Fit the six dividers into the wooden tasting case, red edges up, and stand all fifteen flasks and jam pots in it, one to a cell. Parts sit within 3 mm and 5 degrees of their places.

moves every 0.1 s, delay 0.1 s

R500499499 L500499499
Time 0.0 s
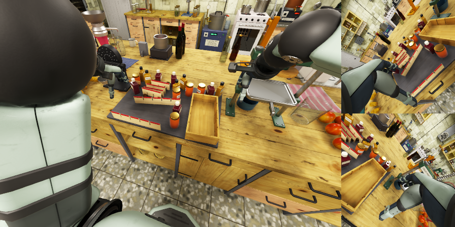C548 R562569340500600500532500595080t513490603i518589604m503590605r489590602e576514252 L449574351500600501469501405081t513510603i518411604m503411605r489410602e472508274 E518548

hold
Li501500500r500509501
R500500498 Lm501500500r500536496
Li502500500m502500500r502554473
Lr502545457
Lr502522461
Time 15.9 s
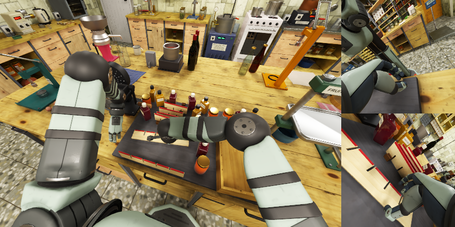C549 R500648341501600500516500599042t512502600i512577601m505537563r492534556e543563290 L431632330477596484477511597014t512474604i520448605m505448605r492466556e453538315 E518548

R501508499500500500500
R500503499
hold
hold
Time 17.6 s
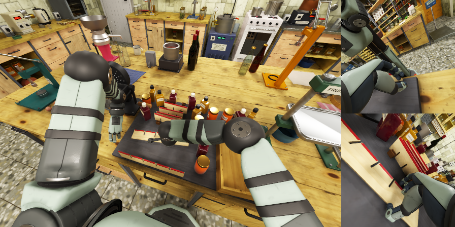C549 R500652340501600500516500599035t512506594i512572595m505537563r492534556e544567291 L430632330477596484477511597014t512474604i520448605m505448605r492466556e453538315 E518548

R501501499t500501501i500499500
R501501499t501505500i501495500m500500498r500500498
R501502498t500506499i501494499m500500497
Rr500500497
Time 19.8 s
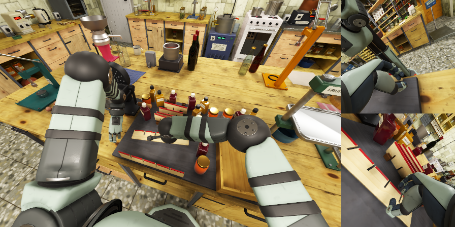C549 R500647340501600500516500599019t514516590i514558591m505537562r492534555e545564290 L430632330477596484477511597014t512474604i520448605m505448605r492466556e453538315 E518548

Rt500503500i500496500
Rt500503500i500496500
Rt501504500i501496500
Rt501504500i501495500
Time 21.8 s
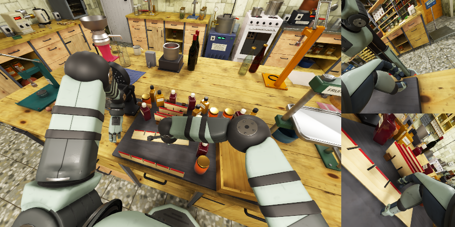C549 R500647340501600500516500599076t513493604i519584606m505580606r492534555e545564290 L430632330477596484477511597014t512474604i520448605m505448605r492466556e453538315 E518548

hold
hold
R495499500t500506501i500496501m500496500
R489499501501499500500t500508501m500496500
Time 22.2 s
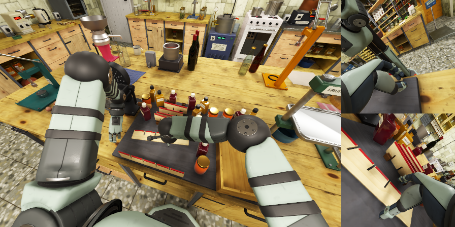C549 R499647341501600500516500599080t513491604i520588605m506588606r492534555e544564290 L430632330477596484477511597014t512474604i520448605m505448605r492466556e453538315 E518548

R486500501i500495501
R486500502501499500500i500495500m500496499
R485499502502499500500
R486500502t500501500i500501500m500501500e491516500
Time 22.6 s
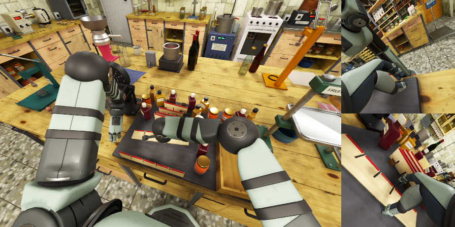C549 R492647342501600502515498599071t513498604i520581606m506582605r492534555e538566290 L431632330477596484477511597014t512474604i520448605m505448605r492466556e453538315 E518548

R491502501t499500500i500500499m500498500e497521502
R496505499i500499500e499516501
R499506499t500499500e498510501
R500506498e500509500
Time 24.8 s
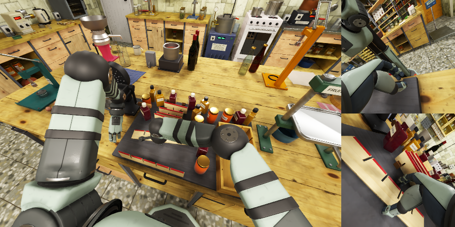C548 R489650343501600501514499599066t512500604i520577605m506579605r492534555e537573290 L431632330477596484477511597014t512474604i520448605m505448605r492466556e453538315 E518548

Rt500507501i500496500
R501501498t500507500i500496500m500495500
R501501498t500505500i500496500
Ri500496500m500495500
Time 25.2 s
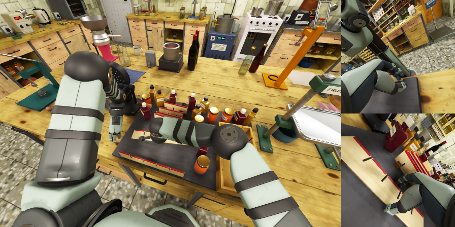C548 R489650343502600501513499599058t512503604i520573605m506575605r492534555e537573290 L431632330477596484477510597014t512474604i520448605m505448605r492466556e453538315 E518548

R501500499t500506500i500501500m500495500
R501499499t500501500m500495500
R501498499m500495500
R500496498t500504500i500498500m500499500
R500495498t501510500i500496500m500498500r500500498
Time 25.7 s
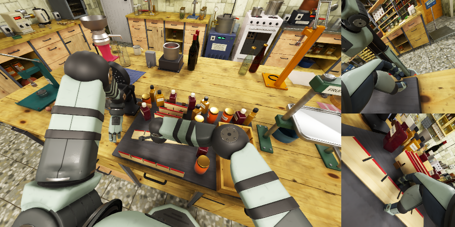C549 R489650343502600501514499599056t512503604i520574605m506571605r492534555e537573290 L431632330477596484477511597014t512474604i520448605m505448605r492466556e453538315 E518548

R501494498i500495500m500498500
R501494499t500508500i500495500m500496500r500500497
R501496499t499500500i500499500m500499500r500500501
Rt500501500i500497500m500496500r500500502
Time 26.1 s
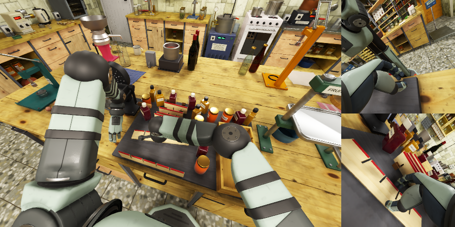C549 R489648343501600501514499599042t513513604i520568605m506568605r492534553e537572290 L431632330477596484477511597014t512474604i520448605m505448605r492466556e453538315 E518548

Rt500503500i500495500m500495500
hold
Rt500504500i500495500m500495500
Rt500504500i500495500m500495500
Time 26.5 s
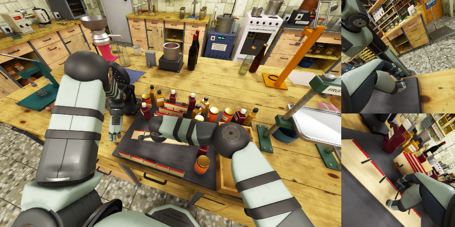C549 R489648343501600501514499599035t513516604i520564605m506563605r492534555e537572290 L431632330477596484477511597014t512474604i520448605m505448605r492466556e453538315 E518548

Rt500504500i500495500m500495500
Rt500504500i500494500m500495500
Rt500504500i500494500m500495500
Rt500504500i500494500m500495500
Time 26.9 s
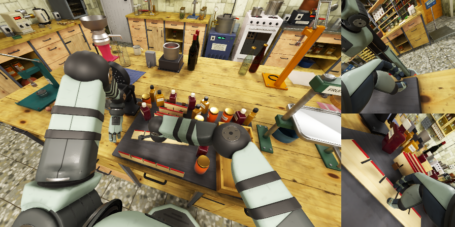C549 R489648343501600501514499599025t513520604i520558606m505557605r492534555e537572290 L431632330477596484477511597014t512474604i520448605m505448605r492466556e453538315 E518548

Rt500504500i500494500m500495500
Rt500504500i500494500m500495500
Rt500504500i500494500m500495500
Rt500504500i500494500m500495500
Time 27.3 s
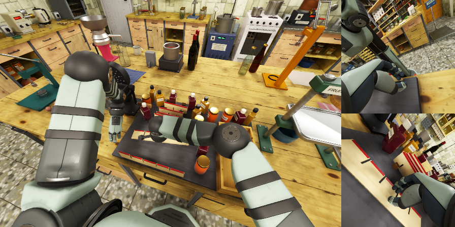C549 R489648343501600501514499599014t513524604i520550606m505551605r492534555e537572290 L431632330477596484477511597014t512474604i520448605m505448605r492466556e453538315 E518548

Rt500504500i500494500m500495500
Rt500505500i500494500m500495500
Rt500505500m500494500
Rt499498500i500509500m500506500
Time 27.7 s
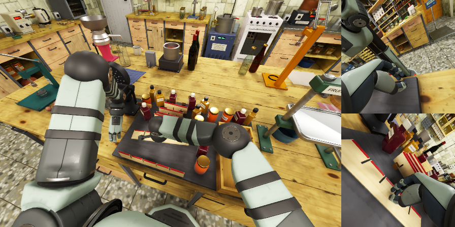C549 R489648343501600501514499599003t513529605i520544606m506545606r492534555e537572290 L431632330477596484477511597014t512474604i520448605m505448605r492466556e453538315 E518548

Rt499493500i500510499m500511500
Rt500489500i500515501m500515500
Rt500488500i500514500m500513500
Rt500488500i500513500m500512500
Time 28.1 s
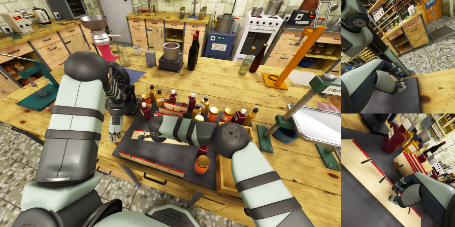C549 R489648343501600501514499599020t513523605i520555606m506556606r492534555e537572290 L431632330477596484477511597014t512474604i520448605m505448605r492466556e453538315 E518548

Rt500488500i500512499m500512500
Rt500488500i500512500m500512500
Rt500488500i500512500m500511500
Rt500489500i500511500m500511500
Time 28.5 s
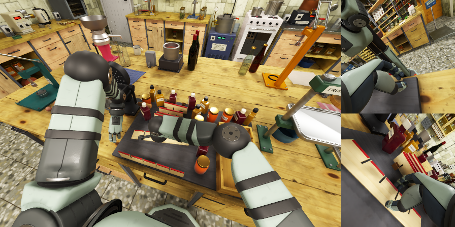C549 R489648343501600501514499599049t512509605i520570606m506571606r492534555e537572290 L431632330477596484477511597014t512474604i520448605m505448605r492466556e453538315 E518548

hold
hold
hold
hold
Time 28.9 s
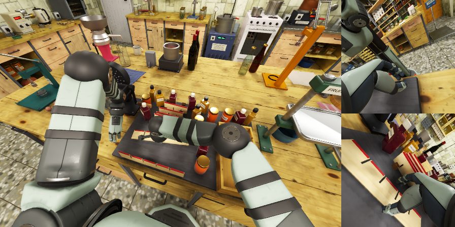C549 R489648343501600501514499599068t512499605i520579606m506580606r492534555e537572290 L431632330477596484477511597014t512474604i520448605m505448605r492466556e453538315 E518548

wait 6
R501502498
R501504498
R500504499
R500503499
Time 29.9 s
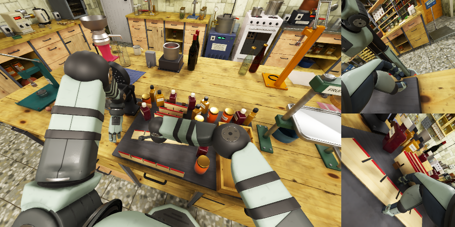C549 R489649343502600501514499599068t512499605i520579606m506580606r492534555e537572290 L431632330477596484477511597014t512474604i520448605m505448605r492466556e453538315 E518548

R501502498
R501501498
R501500499
hold
hold
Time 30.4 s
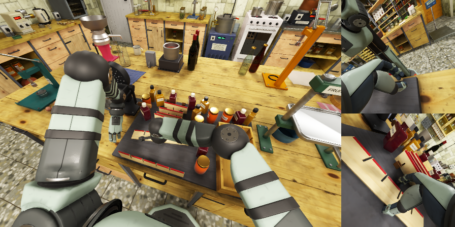C549 R489650343502600501514499599063t513502605i520577606m506578606r492534555e537573290 L431632330477596484477511597014t512474604i520448605m505448605r492466556e453538315 E518548

Rt500502500i500498500m500497500
Rt500504500i500496500m500496500
hold
Rt500504500i500496500m500495500
Rt500504500i500496500m500495500
Ri500496500m500495500
Rt500504500i500496500m500495500
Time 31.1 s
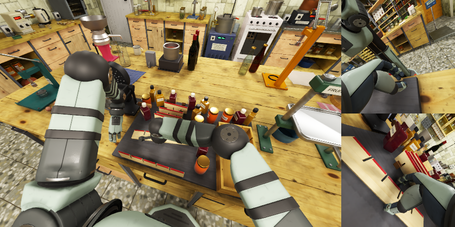C549 R489650343502600501514499599056t513504605i520573606m506573606r492534555e537573290 L431632330477596484477511597014t512474604i520448605m505448605r492466556e453538315 E518548

Rt500499500i500501500m500495500
Rt500503500i499500500m500499500
Rt500508500i499498500m500498499r500500498
hold
Ri500497500m500497499r500500497
Ri500496500m500496500
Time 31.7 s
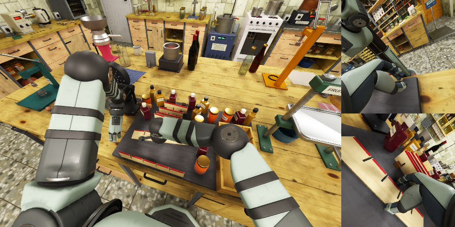C548 R489650343501600501514499599054t512506605i519573606m506572605r492534553e537573290 L431632330477596484477511597014t512474604i520448605m505448605r492466556e453538315 E518548

Rt501507500r500500498
Ri500496500r500500498
Rt501507500m499496500r500500498
hold
Rt500508500i500496500m500495500r500501498
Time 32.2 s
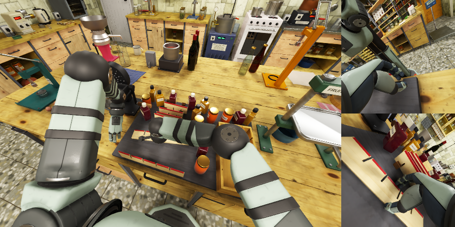C548 R489650343501600501514499599050t513507605i520571606m505570605r492534550e537573290 L431632330477596484477510597014t512474604i520448605m505448605r492466556e453538315 E518548

Rt500509499i500495499m500495499
hold
Ri500498500r500501498
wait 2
R501499499t500505500i500499500m500497500
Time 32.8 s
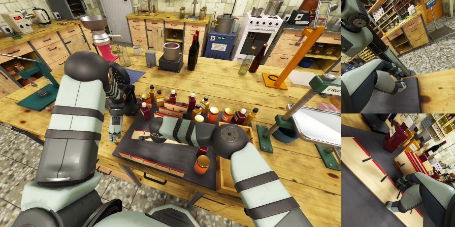C548 R489650343501600501514499599045t513511604i520568605m505569605r492536547e537573290 L431632330477596484477511597014t512474604i520448605m505448605r492466556e453538315 E518548

R501498499t500498501i500505501m500502501r500499503
R501498499t500490500i500511500m500509500r500499504
Rt500487500i500512500m500511500r500497506
Rt500487499r500499506
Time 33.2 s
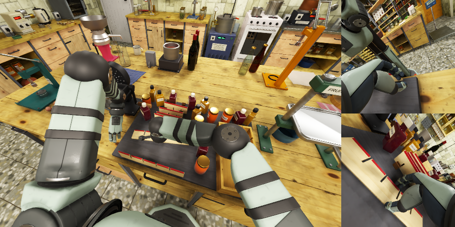C549 R489649343501600501514499599064t512501605i520578606m505578606r492534552e537572290 L431632330477596484477511597014t512474604i520448605m505448605r492466556e453538315 E518548

Rt500494500
hold
Rt500501500
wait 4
R501499498
R502500498
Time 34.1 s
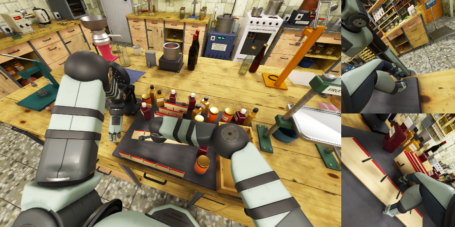C549 R490649343501600501514499599069t512499604i520580605m505581605r492534555e537572290 L431632330477596484477511597014t512474604i520448605m505448605r492466556e453538315 E518548

R502501498
R501502498
hold
hold
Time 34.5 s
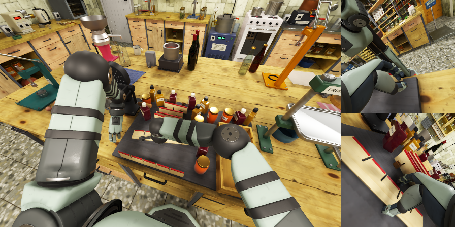C549 R490650343502600501514499599069t512499604i520580605m505581605r492534555e538573290 L431632330477596484477511597014t512474604i520448605m505448605r492466556e453538315 E518548

hold
R500500498
R500501498499500500500t500502500i500499500m500499500
Rt500506500i500496500m500495500
hold
Rt500505500i500496500
Rt500505500i500496500m500495500
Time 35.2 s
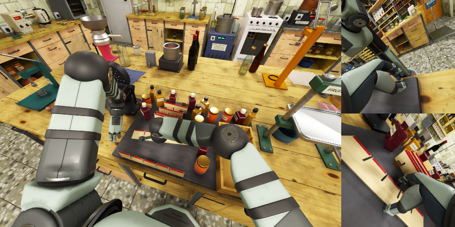C549 R490650343502600501514499599060t513504604i520576605m505579605r492534555e537573290 L431632330477596484477511597014t512474604i520448605m505448605r492466556e453538315 E518548

Rt500505500i500496500
Rt500505500i500496500m500495500
Rt500499500i500501500m500495500
Rt500499500m500495500
Rm500495500
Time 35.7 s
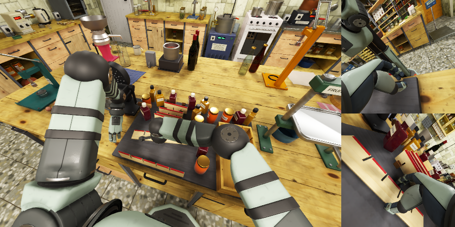C549 R490650343502600500514499599057t512505604i520575605m505575605r492534555e537573290 L431632330477596484477511597014t512474604i520448605m505448605r492466556e453538315 E518548

Rm500495500
hold
Rm500498500
Rt500505500i500498500
Rt500509500i500496500m500497500r500500498
hold
R501500499i500496500m500495500r500500497
Rm500494500
Rt501507500i500496500r500500498
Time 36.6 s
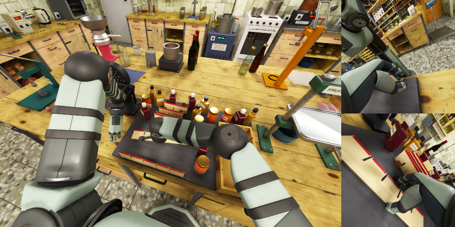C548 R490650343502600500514500599054t512507604i520574605m505573605r492534552e537573290 L431632330477596484477511597014t512474604i520448605m505448605r492466556e453538315 E518548

Rr500500498
hold
hold
Rm500496500r500501499
hold
hold
Rr500500499
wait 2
R501500498t500506500i500498500m500497499
R500499498t500505500
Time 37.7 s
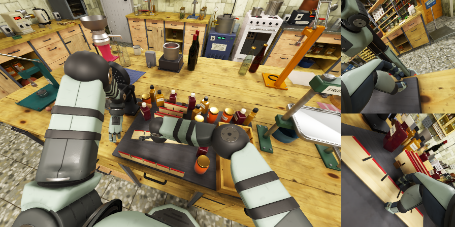C548 R490650343502600500514500599053t513508604i520573605m505573605r492535549e537573290 L431632330477596484477511597014t512474604i520448605m505448605r492466556e453538315 E518548

R500498499
R501497499t500505500i500497500m500497500
R501495499r500500501
R501494499t500504499i500497500m500497500
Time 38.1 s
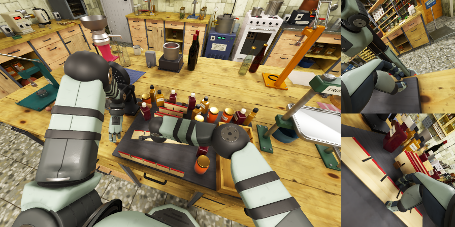C549 R490649343502600500514500599045t513513605i520571605m505570605r492535549e537572290 L431632330477596484477511597014t512474604i520448605m505448605r492466556e453538315 E518548

R501493499i500497500m500497500
R501495498t500499500i500499500m500500501r500499503
Rt500501500i500497500m500498500r500499505
R501499499500499500500t500503500i500495500m500495500
